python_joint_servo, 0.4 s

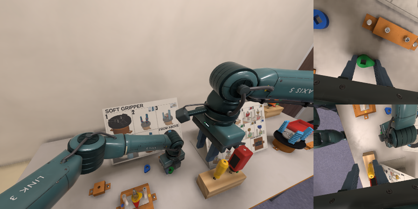R joints 112 55 -91 134 -69 93 -19, 303 -178 307, 1 0 -100, 99 16 1, 34. L joints 73 -12 -106 61 -100 71 -83, 418 -126 13, 1 0 -100, 34 -94 1, 40. Torso joints 491. Base. Head -8 32. Camera 118 -12 591, 84 -12 -53, -14 -99 0
right.servo_j([1.960, 0.955, -1.586, 2.342, -1.205, 1.625, -0.336])
right.gripper.move(0.034)
left.servo_j([1.269, -0.209, -1.855, 1.067, -1.742, 1.235, -1.448])
left.gripper.move(0.040)
torso.move(0.491)
base.move(0.000, 0.000, 0.000)
head.move(-0.139, 0.557)

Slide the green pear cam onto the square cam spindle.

right.servo_j([1.989, 1.095, -1.547, 2.333, -1.163, 1.713, -0.461])
left.servo_j([1.330, -0.178, -1.820, 1.154, -1.720, 1.284, -1.358])
left.gripper.move(0.032)
head.move(-0.139, 0.560)
